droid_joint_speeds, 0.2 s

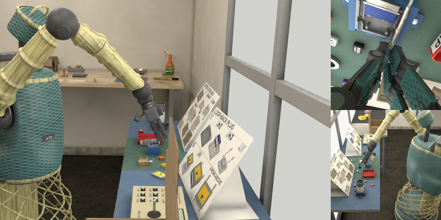R joints 141 -14 60 105 -66 -35 66, 538 369 73, 32 26 -91, -63 78 0, 6. Torso joints 448. Camera 1552 -1026 606, -57 79 -23, 81 59 3

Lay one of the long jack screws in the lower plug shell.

[-0.05, -0.04, -0.04, -0.06, -0.02, 0.03, -0.05, 1.00, 0.000]
